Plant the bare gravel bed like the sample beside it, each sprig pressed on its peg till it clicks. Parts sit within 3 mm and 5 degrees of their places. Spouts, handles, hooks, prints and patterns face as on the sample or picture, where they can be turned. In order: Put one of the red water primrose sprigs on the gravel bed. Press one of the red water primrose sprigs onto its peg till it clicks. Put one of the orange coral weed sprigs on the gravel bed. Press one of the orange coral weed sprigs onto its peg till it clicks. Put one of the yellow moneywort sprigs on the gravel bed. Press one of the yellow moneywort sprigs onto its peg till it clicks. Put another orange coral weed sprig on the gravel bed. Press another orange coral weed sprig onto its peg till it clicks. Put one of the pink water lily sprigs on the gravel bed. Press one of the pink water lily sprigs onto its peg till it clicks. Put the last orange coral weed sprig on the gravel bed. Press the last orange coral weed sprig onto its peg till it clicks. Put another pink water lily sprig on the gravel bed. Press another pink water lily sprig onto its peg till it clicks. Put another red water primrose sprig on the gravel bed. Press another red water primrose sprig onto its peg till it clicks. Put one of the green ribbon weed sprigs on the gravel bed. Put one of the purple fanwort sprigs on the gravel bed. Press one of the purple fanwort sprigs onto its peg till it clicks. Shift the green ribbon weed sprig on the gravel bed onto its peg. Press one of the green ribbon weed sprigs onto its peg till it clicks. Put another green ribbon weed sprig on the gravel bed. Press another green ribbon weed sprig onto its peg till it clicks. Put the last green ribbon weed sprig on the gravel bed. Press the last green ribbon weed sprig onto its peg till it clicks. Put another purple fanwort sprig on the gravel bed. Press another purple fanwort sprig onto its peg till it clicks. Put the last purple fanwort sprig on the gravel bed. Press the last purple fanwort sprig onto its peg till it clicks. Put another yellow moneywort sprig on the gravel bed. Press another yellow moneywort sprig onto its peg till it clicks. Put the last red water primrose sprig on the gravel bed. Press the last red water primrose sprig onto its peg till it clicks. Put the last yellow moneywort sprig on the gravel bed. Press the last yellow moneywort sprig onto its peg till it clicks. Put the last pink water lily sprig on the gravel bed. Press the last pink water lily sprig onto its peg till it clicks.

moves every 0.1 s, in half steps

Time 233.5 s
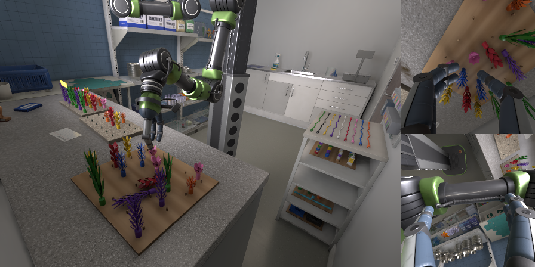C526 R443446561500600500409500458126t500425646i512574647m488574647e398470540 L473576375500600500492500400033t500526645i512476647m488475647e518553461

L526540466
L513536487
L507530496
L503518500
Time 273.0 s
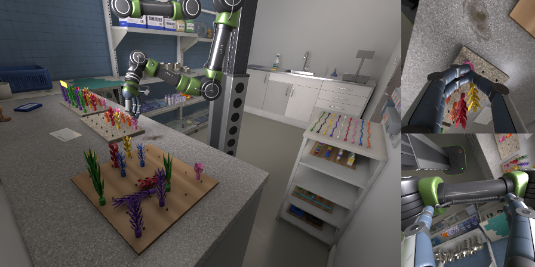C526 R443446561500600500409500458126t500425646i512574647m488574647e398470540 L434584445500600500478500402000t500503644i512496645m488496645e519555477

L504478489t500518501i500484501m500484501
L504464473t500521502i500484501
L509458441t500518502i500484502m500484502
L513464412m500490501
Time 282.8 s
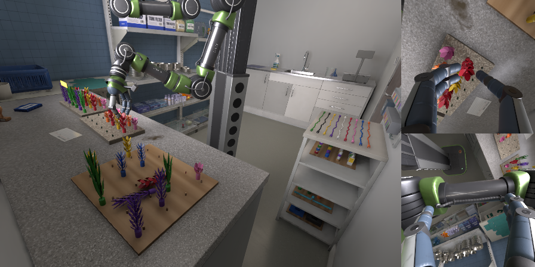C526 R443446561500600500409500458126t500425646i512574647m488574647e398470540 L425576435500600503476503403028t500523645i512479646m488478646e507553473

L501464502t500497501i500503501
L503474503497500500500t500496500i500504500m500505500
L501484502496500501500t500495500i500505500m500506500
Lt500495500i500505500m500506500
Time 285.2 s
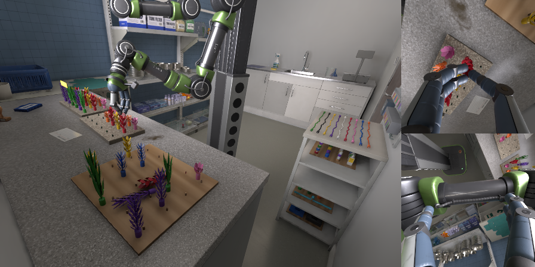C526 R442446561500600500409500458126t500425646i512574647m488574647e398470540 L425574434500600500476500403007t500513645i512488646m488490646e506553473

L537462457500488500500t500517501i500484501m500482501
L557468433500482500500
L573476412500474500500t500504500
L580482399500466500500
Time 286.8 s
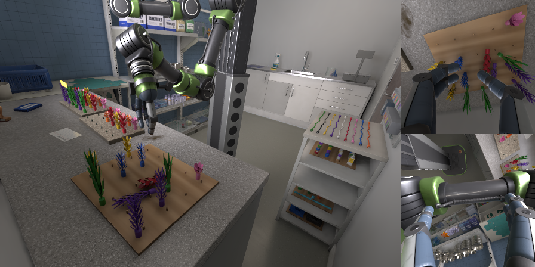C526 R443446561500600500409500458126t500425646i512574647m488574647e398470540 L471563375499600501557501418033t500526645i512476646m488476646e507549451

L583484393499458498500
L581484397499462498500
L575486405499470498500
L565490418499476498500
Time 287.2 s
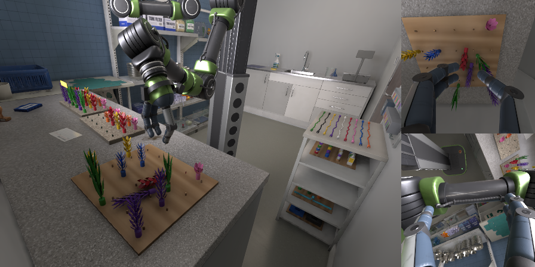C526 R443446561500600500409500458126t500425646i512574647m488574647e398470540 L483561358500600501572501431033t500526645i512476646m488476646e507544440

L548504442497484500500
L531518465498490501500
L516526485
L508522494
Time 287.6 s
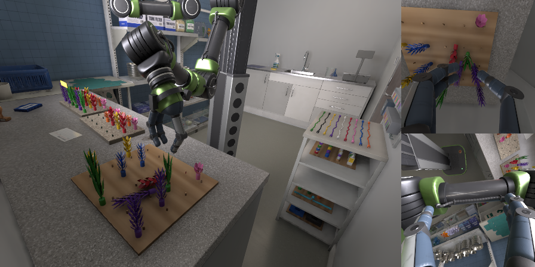C526 R443446561500600500409500458126t500425646i512574647m488574647e398470540 L488564352500600500576501435033t500526645i512476646m488476646e509542435

L503516500
hold
L501504504
hold
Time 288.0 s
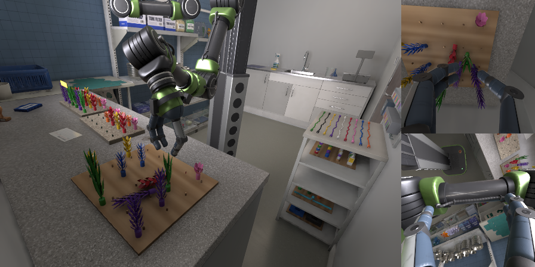C526 R443446561500600500409500458126t500425646i512574647m488574647e398470540 L488566352500600500576501435033t500526645i512476646m488476646e509542436

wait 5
L501496504
hold
hold
hold
L501520504
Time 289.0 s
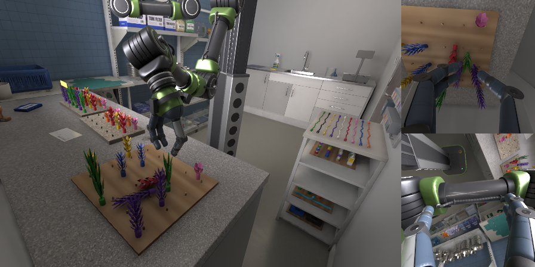C526 R443446561500600500409500458126t500425646i512574647m488574647e398470540 L488566352500600500576500435033t500526645i512476646m488476646e509543436

L501542504
L501562504
L500568503t500496500i500503500m500503500
L500560503i500504500m500504500
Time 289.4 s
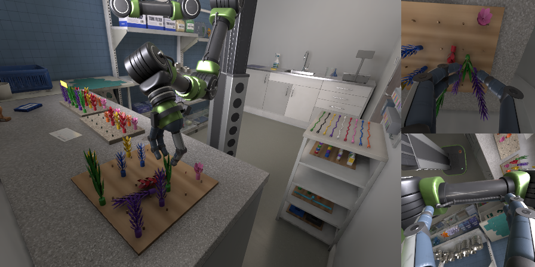C526 R443446561500600500409500458126t500425646i512574647m488574647e398470540 L488575352500600500576501435030t500524645i512477646m488477646e510544438

L501546504t500496500i500504500
L501526504t500496500i500504500m500504500
L503512503t500496500i500504500m500504500
Lt500496500i500504500m500504500
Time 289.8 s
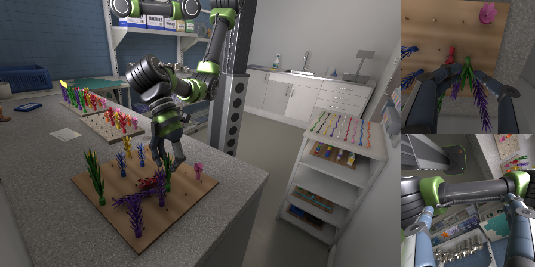C526 R443446561500600500409500458126t500425646i512574647m488574647e398470540 L488580352500600500576500435022t500520645i512481646m488481646e511545440

Lt500499500i500499500m500499500
Lt500497499i500502500m500502500
Lt500494498i500504499m500504499
hold
Lt500494498i500506498m500505498
L501498502t500494498m500505498
L501488502
L500472503m500504499
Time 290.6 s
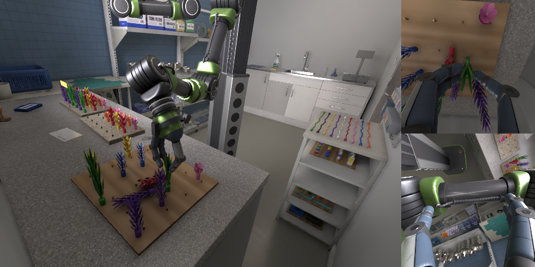C526 R443446561500600500409500458126t500425646i512574647m488574647e398470540 L488580352500600500576501435019t500518645i512482646m488482646e511545440

L498448504
L495428507
L484410521500502500500
L468402537500506500500
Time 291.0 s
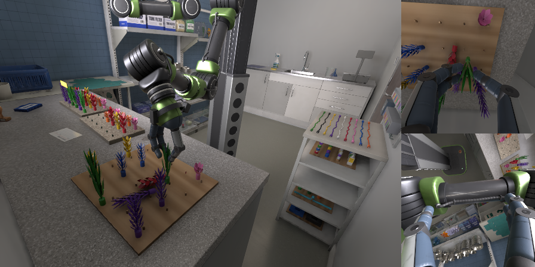C526 R443446561500600500409500458126t500425646i512574647m488574647e398470540 L487570353500600500576500435018t500518645i512482646m488482646e510544438

L446410560500510500500
L425424579500514500500
L412444595497520500500
L406460603496528501500
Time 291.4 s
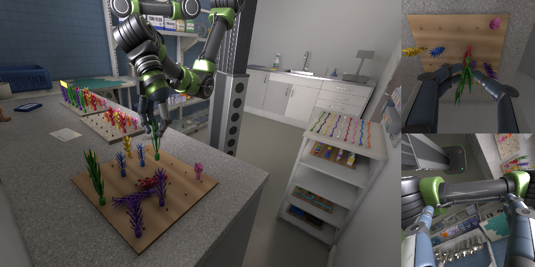C526 R443446561500600500409500458126t500425646i512574647m488574647e398470540 L477558363500600499571500430018t500518644i512483646m488482646e505544440

L401474607494532502500
L401482607494534502500
L401486607495536504500
L401490607497536503500
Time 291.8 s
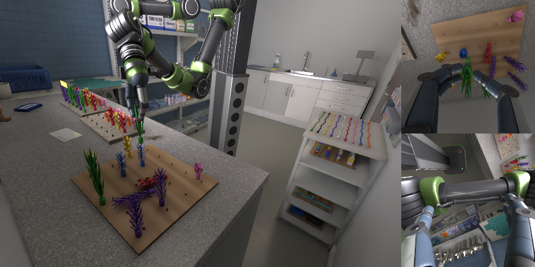C526 R443446561500600500409500458126t500425646i512574647m488574647e398470540 L461554380498600496557497418018t500517644i512483646m488482646e501546449

L401490607497536503500
L400492608497534503500
L400492608498534504500
L401490607498534504500
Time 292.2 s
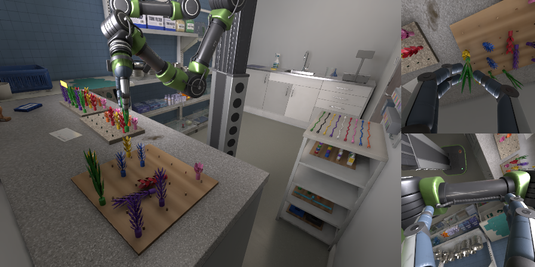C526 R443446561500600500409500458126t500425646i512574647m488574647e398470540 L445553396497600494541496409018t500517644i512483646m488482646e498547457

L401490607498532504500
L400492605500530503500
L403500602503526503500
L406512597504520502500
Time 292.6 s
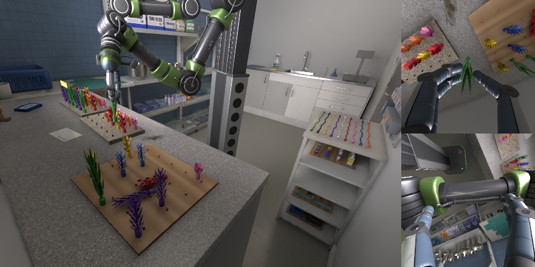C526 R443446561500600500409500458126t500425646i512574647m488574647e398470540 L429552412494600494525496403018t500517644i512483646m488482646e492546462

L422532582507512499500
L438550563509504495500
L463558540511498494500
L482558522511494494500
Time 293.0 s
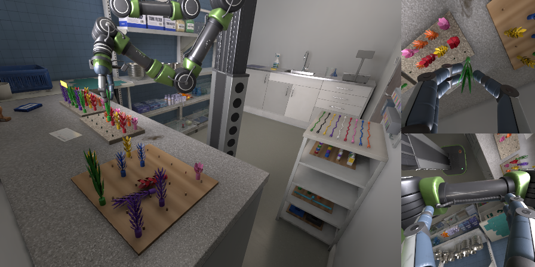C526 R443446561500600500409500458126t500425646i512574647m488574647e398470540 L417559424496600499521499402018t500517644i512483646m488482646e488545466

L495546509
L500536503505496496500
L501522502
L501514502502498499500
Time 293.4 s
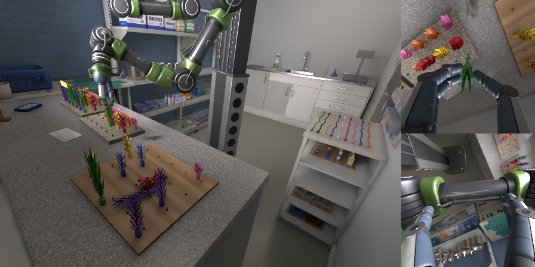C526 R443446561500600500409500458126t500425646i512574647m488574647e398470540 L416565425499600502523502403018t500517644i512483646m488482646e488545466

hold
hold
L503500500
hold
hold
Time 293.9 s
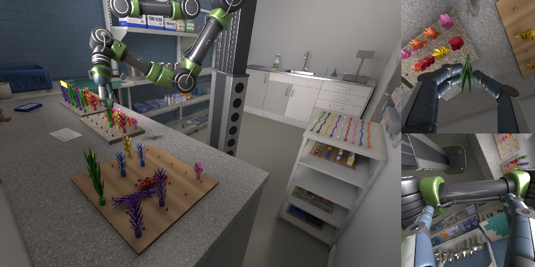C526 R443446561500600500409500458126t500425646i512574647m488574647e398470540 L416566425499600502524503403018t500517644i512483646m488483646e488545466

hold
hold
L503500497
hold
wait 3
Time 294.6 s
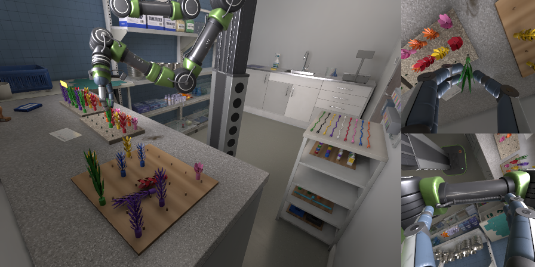C526 R443446561500600500409500458126t500425646i512574647m488574647e398470540 L416566424499600502524503403018t500517644i512483646m488483646e488545466

L503522503
L504544505
L504552505
L503544503
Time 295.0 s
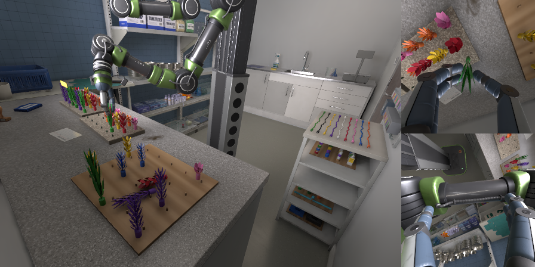C526 R443446561500600500409500458126t500425646i512574647m488574647e398470540 L417572425499600502524503403018t500517644i512483646m488483646e490546466

L501530502
L503522500
L503512500
hold
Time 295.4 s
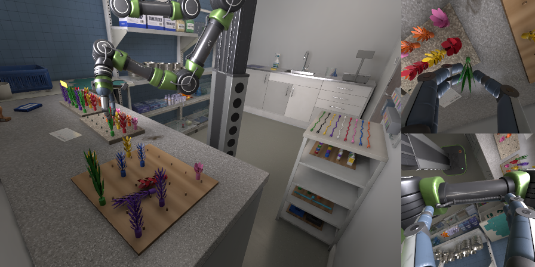C526 R443446561500600500409500458126t500425646i512574647m488574647e398470540 L417576425499600502524503403018t500517644i512483646m488482646e491547467

hold
hold
Lt500497499i500504499
L502500499t500499500i500502500m500502500
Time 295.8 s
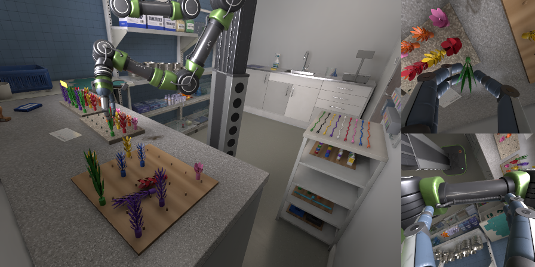C526 R443446561500600500409500458126t500425646i512574647m488574647e398470540 L417576425499600502524503403020t500519645i512482646m488482646e491547467

Lt500500499i500499500m500499500
L502498499t500501500i500498500m500498500
L503478500t500502500i500497500m500497500
L501456502t500502500
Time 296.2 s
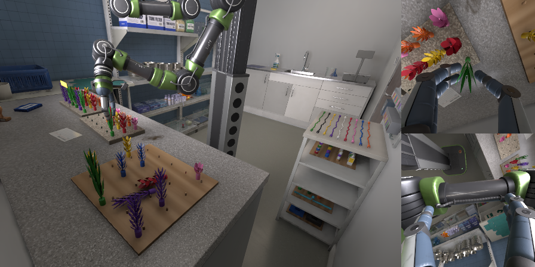C526 R443446561500600500409500458126t500425646i512574647m488574647e398470540 L417575425499600502524503403024t500521645i512479646m488479646e491547467

L501436502m500498500
L501430502497500500500t500497500i500504500m500504500
L501442502i500505500
L503460503497502500500t500497501
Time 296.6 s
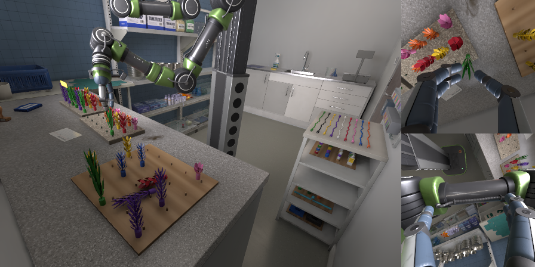C526 R443446561500600500409500458126t500425646i512574647m488574647e398470540 L416565425499600501523502403022t500520645i512481647m488481647e488545466

L504478502496502498500t500501500i500501500m500501500
L503486500t500496499i500503499m500503499
Lt500491497i500506498m500506498
Lt500489496i500507497m500507497
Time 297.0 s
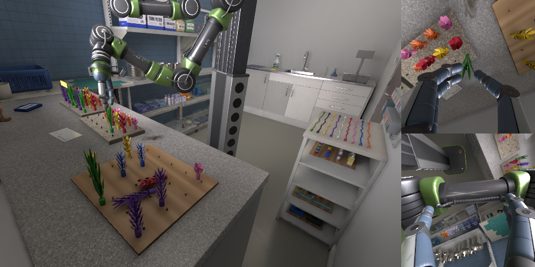C526 R443446561500600500409500458126t500425646i512574647m488574647e398470540 L417563425499600500523500403020t500519645i512482647m488481646e487545466

L501500502i500507497
L501504502t500490496i500509497m500508497
L503506500
L503508500500498500500t500491497m500509498
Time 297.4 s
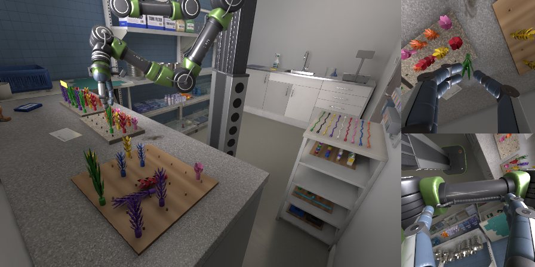C526 R443446561500600500409500458126t500425646i512574647m488574647e398470540 L417564425499600500523500403019t500518644i512482646m488481646e488545466

L503508500
L503510500
L501514502
L503518503
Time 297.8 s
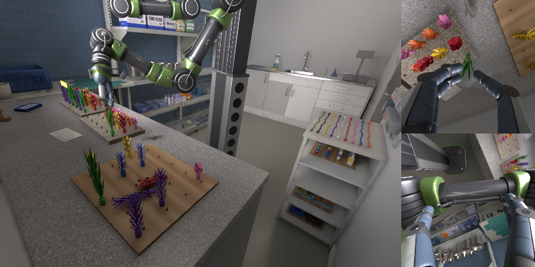C526 R443446561500600500409500458126t500425646i512574647m488574647e398470540 L417566425500600500524500403019t500518645i512482646m488482647e488545466

L501522504
L501524504
L503524503
hold
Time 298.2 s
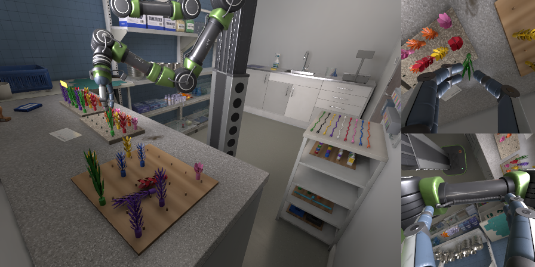C526 R443446562500600500409500458126t500425646i512574647m488574647e398470540 L416567425499600499524499403019t500518644i512482646m488482646e488545466

hold
hold
L503524500
L506526501
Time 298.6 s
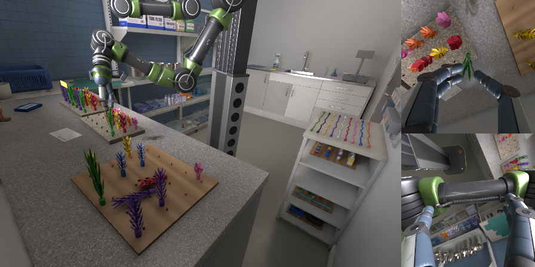C526 R443446562500600500409500458126t500425646i512574647m488574647e398470540 L416567425499600499524499403019t500518644i512483645m488483646e488545466

L506526501
hold
hold
hold
hold
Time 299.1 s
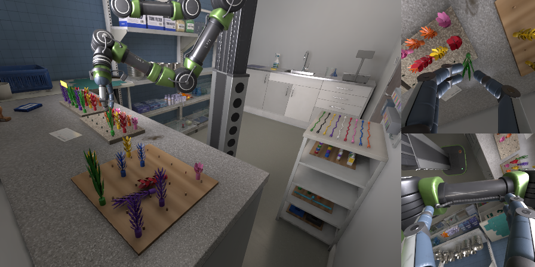C526 R443446562500600500409500458126t500425646i512574647m488574647e398470540 L416567425499600499524499403019t500519644i512483645m488483646e488545466

L504510502t500495499i500504499m500504499
L506494501t500500501i500501500m500501500
L512480493t500501500i500499500m500499500
L522470479t500503500i500497500m500497500
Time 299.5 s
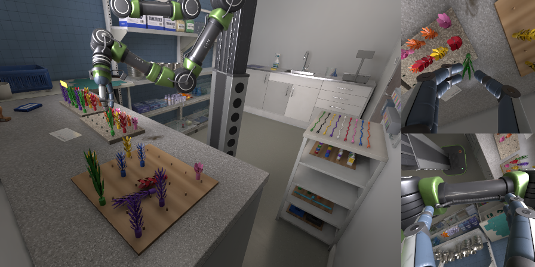C526 R443446561500600500409500458126t500425646i512574647m488574647e398470540 L416566425499600500524500403021t500520645i512482646m488482646e488545466

L541470456t500503499i500497500m500497500
L559478434m500497500
L577490414t500501500i500497500m500497500
L586496399t500502501m500497500
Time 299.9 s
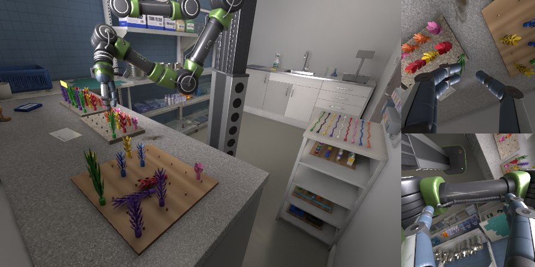C526 R443446561500600500409500458126t500425646i512574647m488574647e398469540 L424563416499600500524500403027t500523644i512479646m488478646e491546463

L589498391499498498500i500497500
L591498390t500502501i500498501m500498500
L591498390i500498501
L591498390500498500500
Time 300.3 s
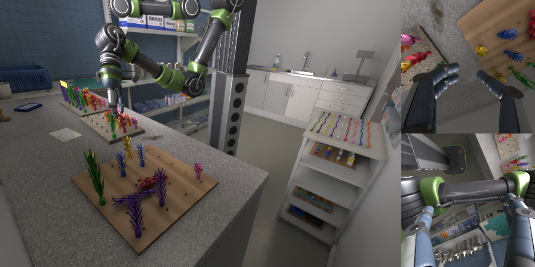C526 R443446561500600500409500458126t500425646i512574647m488574647e398470540 L438563399500600500524500403032t500525645i512476646m488476646e497547458

L592498391
L594498390t500501500
L594498390
L592498391
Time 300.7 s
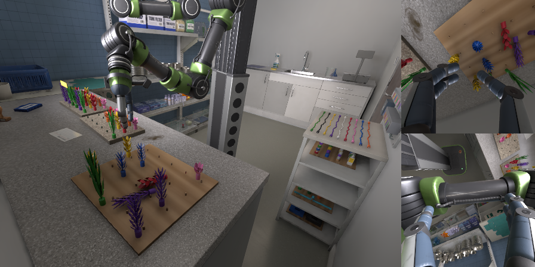C526 R443446561500600500409500458126t500425646i512574647m488574647e398470540 L452563381500600501525501403033t500526645i512475647m488476646e502547452

L592498391497498500500
L591498390
L592498391
L592498391500498500500
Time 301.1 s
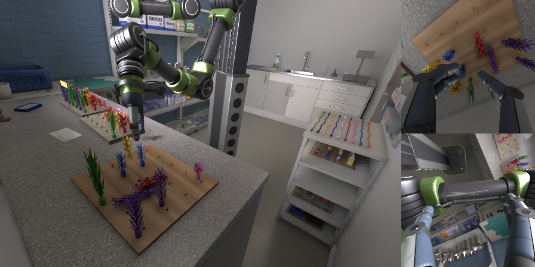C526 R443446561500600500409500458126t500425646i512574647m488574647e398470540 L466563363500600500526500403033t500526645i512475647m488476646e506546444

L590498395
L587498398
L579498407
L568500419497498500500
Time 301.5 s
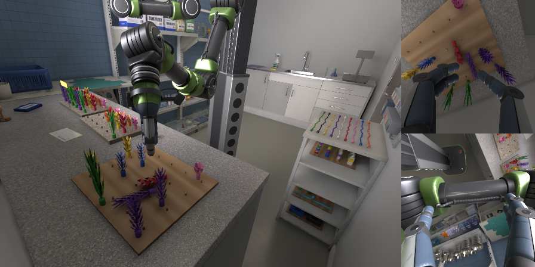C526 R443446561500600500409500458126t500425646i512574647m488574647e398470540 L479563347500600501526501403033t500526645i512475647m488476646e509542435

L551512443
L532522466
L516528485
L507524496
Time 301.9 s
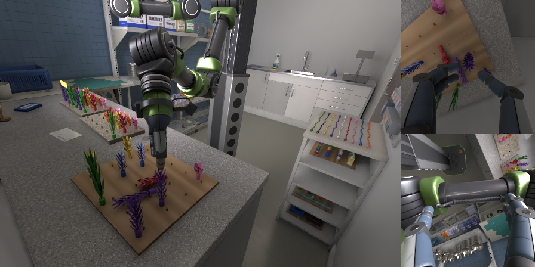C526 R443446561500600500409500458126t500425646i512574647m488574647e398470540 L486566339500600500527500404033t500526645i512475647m488476646e511540431

L503516500
hold
L501504502
hold
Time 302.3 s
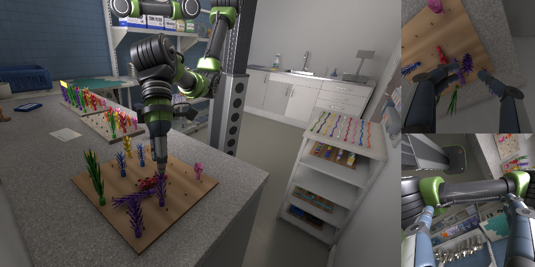C526 R443446561500600500409500458126t500425646i512574647m488574647e398470540 L486568339500600500527500404033t500526645i512475647m488476646e511541432

hold
L501498504
hold
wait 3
L499496506
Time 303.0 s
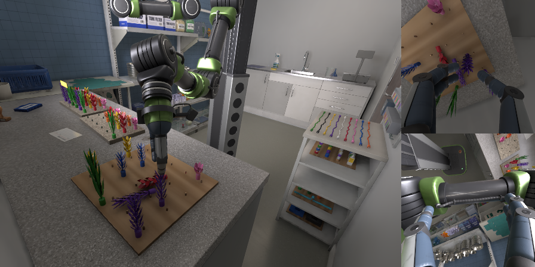C526 R443446561500600500409500458126t500425646i512574647m488574647e398470540 L486568339500600500527500404033t500526645i512475647m488476646e511541432

hold
hold
hold
hold
L500520500
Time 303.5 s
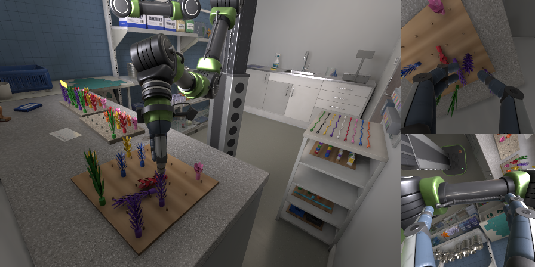C526 R443446561500600500409500458126t500425646i512574647m488574647e398470540 L486568339500600500527500404033t500526645i512475647m488476646e511541432

L499542498
L498564501
L498572501t500496500i500504500m500503500
L500562503i500505500m500504500
